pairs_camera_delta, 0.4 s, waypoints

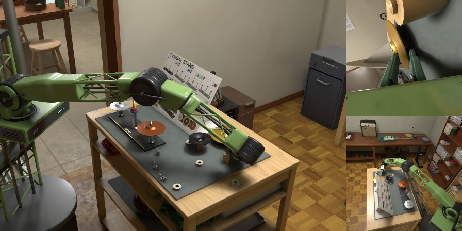R 255 116 1803, -17 -9 98, 7 99 10, 26. Base. Camera 1805, 0 -87 -50

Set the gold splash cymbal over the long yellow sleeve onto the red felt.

position x=-2 y=-2 z=+11 rotation rx=-0.1 ry=+0.0 rz=+0.0
